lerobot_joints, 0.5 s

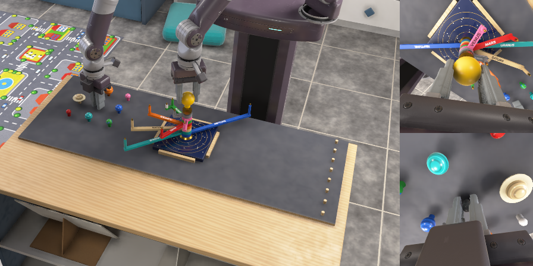R joints 38 63 26 68 1 23 -23, 407 -459 28, 0 1 -100, -28 -96 -1, 14. L joints -39 47 23 65 0 44 -108, 445 -124 180, 1 0 -100, 54 -84 0, 41. Torso joints 744. Base. Camera 1635 268 1156, -72 -21 -67, -32 95 5
{"right_j1.pos": 38.2, "right_j2.pos": 62.8, "right_j3.pos": 26.1, "right_j4.pos": 68.0, "right_j5.pos": 1.3, "right_j6.pos": 23.4, "right_j7.pos": -23.3, "right_grip.pos": 15, "left_j1.pos": -39.2, "left_j2.pos": 47.4, "left_j3.pos": 23.3, "left_j4.pos": 64.9, "left_j5.pos": -0.1, "left_j6.pos": 43.9, "left_j7.pos": -107.9, "left_grip.pos": 44, "t1.pos": 743.8, "forward.pos": 0.0, "left.pos": 0.0, "turn_left.pos": 0.0}

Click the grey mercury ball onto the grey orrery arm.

{"right_j1.pos": 38.2, "right_j2.pos": 63.2, "right_j3.pos": 25.8, "right_j4.pos": 67.6, "right_j5.pos": 0.9, "right_j6.pos": 23.7, "right_j7.pos": -23.0, "right_grip.pos": 0, "left_j1.pos": -39.1, "left_j2.pos": 49.8, "left_j3.pos": 23.3, "left_j4.pos": 63.5, "left_j5.pos": -0.1, "left_j6.pos": 43.1, "left_j7.pos": -107.9, "left_grip.pos": 34, "t1.pos": 743.5, "forward.pos": 0.0, "left.pos": -0.2, "turn_left.pos": 0.0}
